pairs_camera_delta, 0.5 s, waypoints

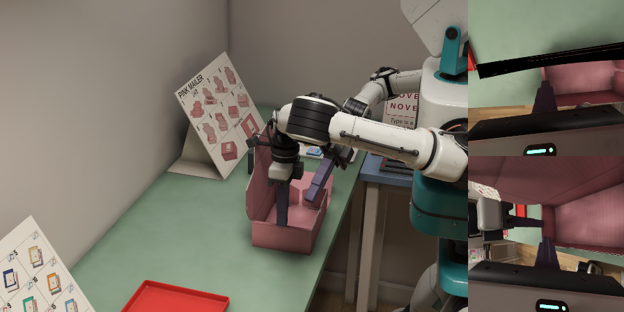R 193 104 1702, -47 85 -25, 36 44 82, 0. L 119 159 1674, -1 92 39, 29 -37 88, 0. Base. Camera 969, -1 -90 -44

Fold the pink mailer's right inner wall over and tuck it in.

R: position x=-4 y=-27 z=+39 rotation rx=+16.0 ry=-1.9 rz=-11.1 grip=+17 | L: position x=+0 y=+7 z=+5 rotation rx=+0.4 ry=+0.2 rz=-0.2 grip=+1 | base forward=+0 left=+0 turn_left=+0.0
